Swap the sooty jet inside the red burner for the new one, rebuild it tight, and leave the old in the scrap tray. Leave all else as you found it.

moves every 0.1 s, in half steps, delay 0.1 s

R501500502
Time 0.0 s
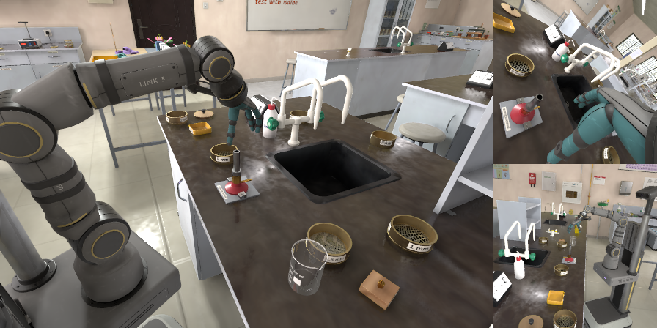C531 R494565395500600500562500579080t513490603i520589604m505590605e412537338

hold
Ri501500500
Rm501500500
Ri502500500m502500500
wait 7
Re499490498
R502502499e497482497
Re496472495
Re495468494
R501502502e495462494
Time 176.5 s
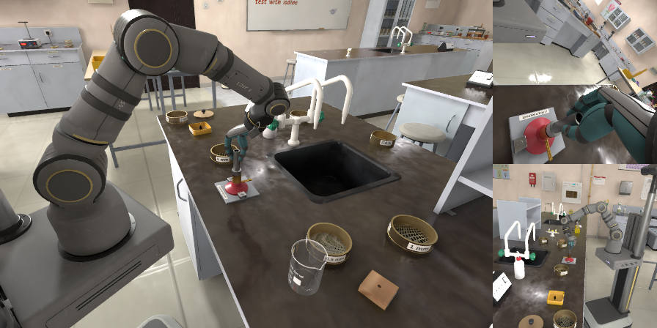C531 R489593415501600500422501563012t512526604i519551604m505551604e452510364

R501498502500652500500
R501498502500650500500
R501498502500640500500
R502500499500626500500
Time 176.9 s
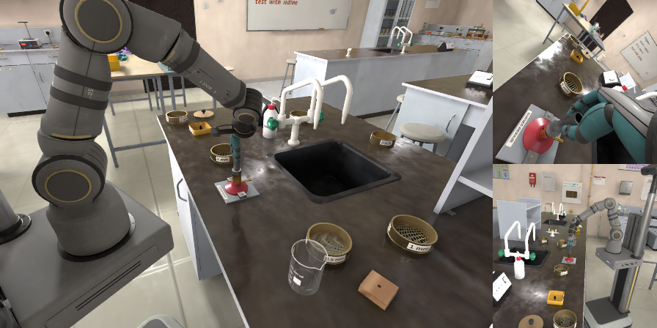C531 R489593416500600499494501600012t513526604i519551604m505550604e438502358

R502500499499610498500
R503498500500586497500
R501498502500566497500
R501498502502552499500t501514495
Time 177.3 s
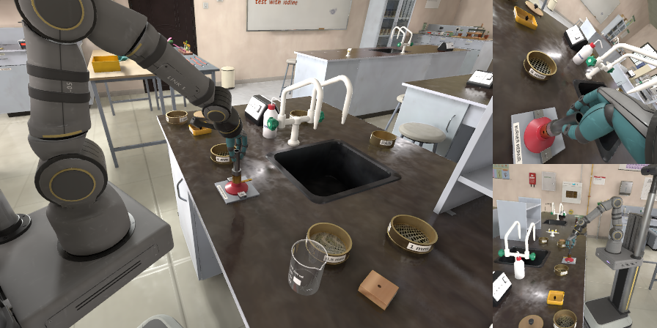C531 R489593415499600498555502583012t513527604i519552604m505551604e427499355

R503498503502546499500
R503500503503544500500
R503500503502544499500
R503500500502546499500
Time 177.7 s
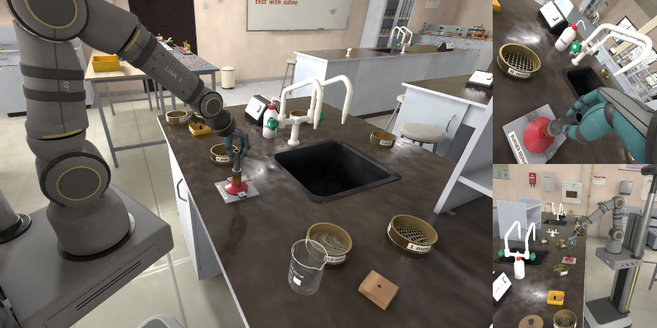C531 R489593415499600499575501566012t512527604i519552604m505551604e425499355

R503498500500560500500
R506498500502576499500
R506498500500588497500
R507498499500606497500
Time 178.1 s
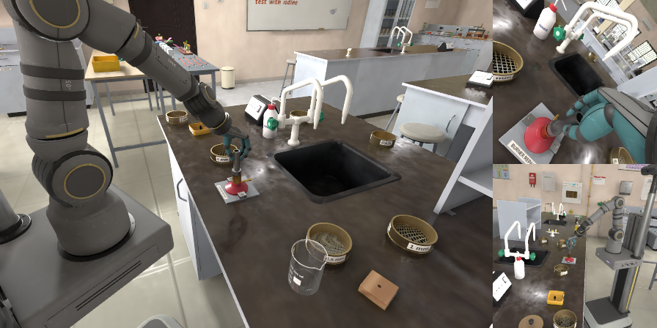C531 R488593416498600500591502541012t511527604i519552604m505552605e424499356

R507498499500626497500
R506498498499642498500
R503498497499650498500
R503500497499652498500
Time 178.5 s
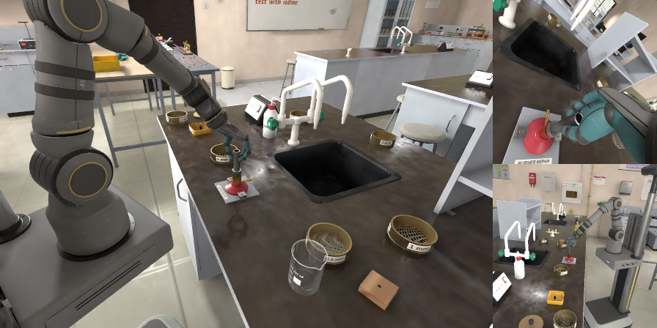C531 R489593416499600501598501479012t511526604i519550604m505550604e428501365

R502500496500652500500
R500500497498652501500
R500500497498654501500
R500500497498654501500
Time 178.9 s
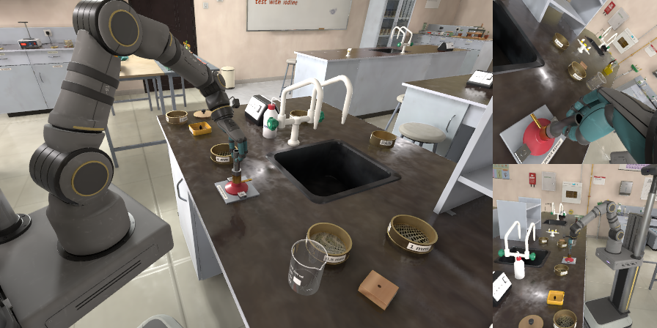C531 R489593415501600501551501414012t511525604i519550604m505550604e436508379

R500498497500652503500
R499498498500636503500
R500498500500618503500
R500500497500604503500e527530514
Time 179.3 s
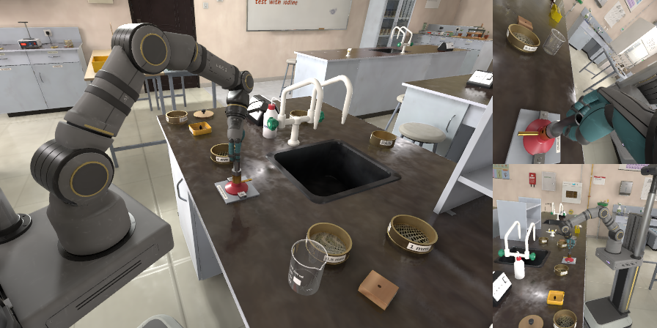C531 R489593415501600500464500407012t511526604i519550604m505551604e446519387

R500500500501582502500e505524522
R500498500501554502500
hold
hold
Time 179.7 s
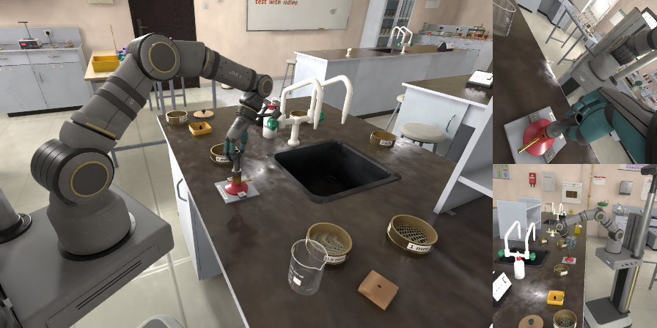C531 R489593415500600499431500428012t511526604i519550604m505551604e447522390

Rt504515495
hold
hold
R502498499500496500500t502508498i500497499m500497499
